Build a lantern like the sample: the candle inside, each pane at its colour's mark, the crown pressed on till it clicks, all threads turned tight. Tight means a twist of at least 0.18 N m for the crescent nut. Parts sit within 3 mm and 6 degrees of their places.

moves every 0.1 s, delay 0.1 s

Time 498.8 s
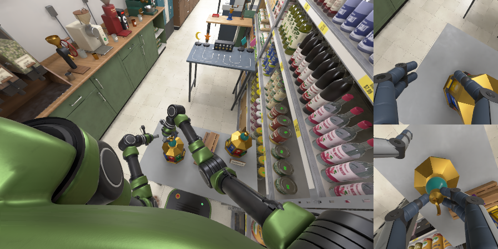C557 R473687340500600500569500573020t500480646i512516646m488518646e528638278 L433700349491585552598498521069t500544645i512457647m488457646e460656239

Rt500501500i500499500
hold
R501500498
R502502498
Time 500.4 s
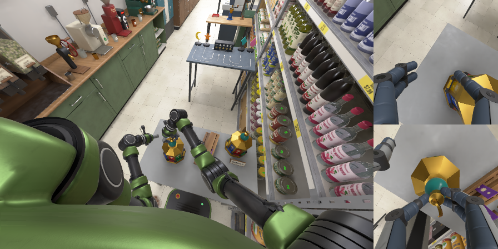C557 R473691340501600500591499541021t500480646i512517647m488519646e533643271 L433700349491585552598498521069t500544645i512457647m488457646e460655239

R500499497500547501500
R500499497501545501500
R499499498501534501500
hold
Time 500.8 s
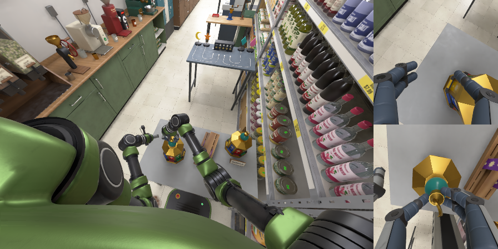C557 R473691340500600500600500494021t500480646i512517647m488519646e535647265 L433700349491585552598498521069t500544645i512457647m488457646e460656239

hold
R500499498500503500500
hold
hold
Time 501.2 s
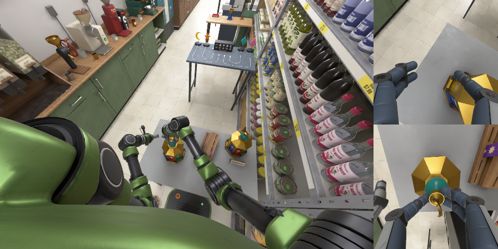C557 R473691340500600500598500482021t500480646i512518647m488519646e535648264 L433700349491585552598498521069t500544645i512457647m488457646e460656239

R500498497i500498499
R500497497t500500499i500499500
Rt500499500i500501500m500501500
Rt500498500i500502500m500503500
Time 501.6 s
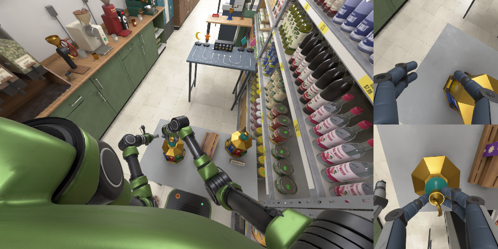C557 R473691340500600500598500481022t500480645i512519647m488519646e535648264 L433700349491585552598498521069t500544645i512457647m488457646e460656239

Rt500496500i500503500m500504500
R500498499500500501500t500495500i500504499m500505500
R502496499502499509500t500488500i500513499m500512500
R505494500504498518500m500509500
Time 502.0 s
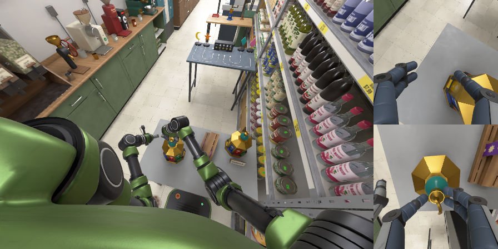C557 R473690340498600500598502482034t500474646i512524647m488525646e536648264 L433700349491585552598498521069t500544645i512457647m488457646e460656239

R509492501505497525500i500508500m500507500
R513492503505497527500
R515493508504498521500
R517496513
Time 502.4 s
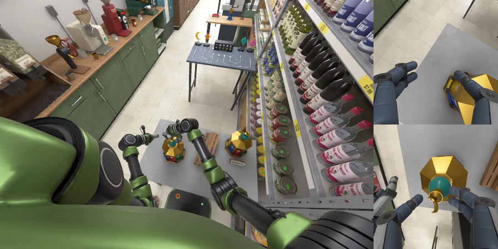C557 R475688341473596504595527485048t500467646i512532647m488532646e543651259 L433700349491585552598498521069t500544645i512457647m488457646e459656239

R520498514501499506500
R523499511
R525499504
R526499496
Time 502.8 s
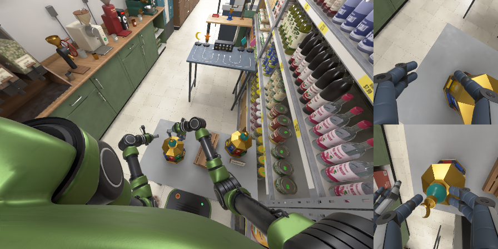C557 R481687345468595505594532486048t500466646i512532647m488532646e546651259 L433700349491585552598498521069t500544645i512457647m488457646e460656239

R523499487
R519499482
R510499482
R503499485
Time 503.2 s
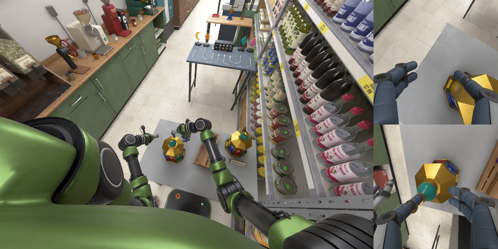C557 R487687341468595505594532486048t500466646i512532647m488532646e548653255 L433700349491585552598498521069t500544645i512457647m488457646e459656239

hold
hold
hold
R500500498
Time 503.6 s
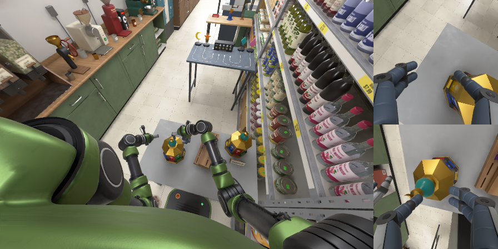C557 R487687339468595505594532486048t500466646i512532647m488532646e549654253 L433700349491585552598498521069t500544645i512457647m488457646e460656239

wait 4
R501500498
hold
R502499498
hold
R501499499
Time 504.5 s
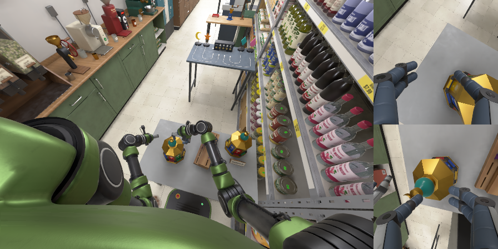C557 R487687339468595505594532486048t500466646i512532647m488532646e549654253 L433700349491585552598498521069t500544645i512457647m488457646e460656239

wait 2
R498499498
R495499497
R493499492
R491500488
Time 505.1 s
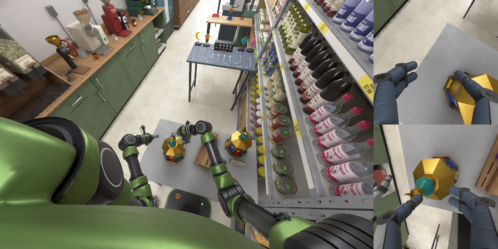C557 R486687339468595505594532486048t500466646i512532647m488532646e549654253 L433700349491585552598498521069t500544645i512457647m488457646e460656239

R488500486
R484500489
R481499495
R480500502
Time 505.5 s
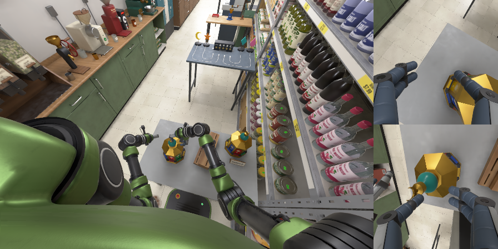C557 R482688335468595505594532486046t500469645i512532647m488532646e548654251 L433700349491585552598498521069t500544645i512457647m488457646e459656239

R483499510
R489499516t500497500
R498499519t500496500
R506499519
